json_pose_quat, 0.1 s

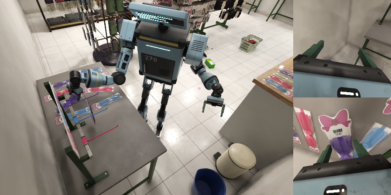R 478 -528 85, 10 -28 -96, 18 95 -26, 68. L 277 482 141, 96 -2 -28, -8 -98 -19, 110. Base. Camera 1065 229 996, -64 -19 -74, -34 94 5
{"right": {"position": [0.478, -0.528, 0.085], "rotation": [0.061, 0.083, 0.985, -0.135], "gripper": 0.068}, "left": {"position": [0.277, 0.482, 0.141], "rotation": [0.054, -0.794, 0.090, -0.598], "gripper": 0.110}, "base": [0.000, 0.000, 0.000]}

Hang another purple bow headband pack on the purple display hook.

{"right": {"position": [0.478, -0.514, 0.097], "rotation": [0.038, 0.007, 0.985, -0.166], "gripper": 0.067}}
